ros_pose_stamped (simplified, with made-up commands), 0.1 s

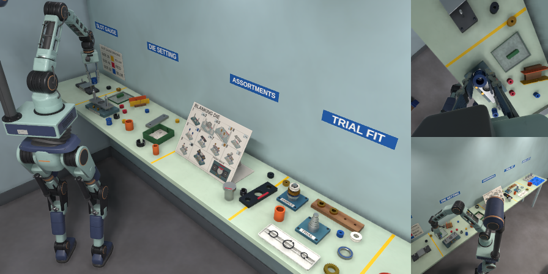R 550 -22 166, 2 0 -100, 51 -86 1, 32. Base. Camera -1500 -968 1089, 84 10 -53, 11 -99 0
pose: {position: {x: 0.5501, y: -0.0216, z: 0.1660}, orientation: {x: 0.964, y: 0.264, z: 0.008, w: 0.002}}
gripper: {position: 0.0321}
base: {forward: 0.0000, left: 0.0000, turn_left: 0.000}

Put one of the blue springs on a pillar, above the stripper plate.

pose: {position: {x: 0.5151, y: -0.0258, z: 0.1621}, orientation: {x: 0.974, y: 0.228, z: 0.000, w: 0.001}}
gripper: {position: 0.0000}
base: {forward: 0.0000, left: -0.0001, turn_left: 0.000}
